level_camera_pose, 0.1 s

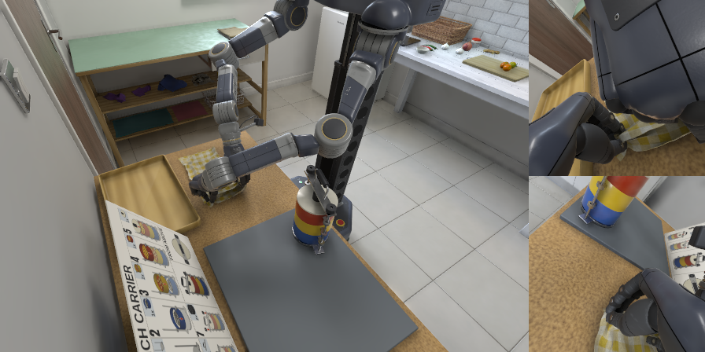R -60 665 669, -1 100 2, 34 2 -94, 0, tips 16 40 125, 23 48 124, 7 51 127, -10 42 56, -22 41 51. L -165 691 620, -1 100 1, 64 1 -77, 0, tips 14 -37 125, 23 -48 125, 4 -48 126, -10 -40 63, -21 -39 57. Base. Camera 707, 1 69 72, 100 -2 0
R485666417499600502534502406000t500500500i500500500m500500500r500500500l500500500 L459673405499600501564501423000t500500500i500500500m500500500r500500500l500500500 B500500500

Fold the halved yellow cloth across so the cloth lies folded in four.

Rt501524490i499495497m498486493 L459674405500600501564501423000t504475490i497510495m501511493r500500497l501499498
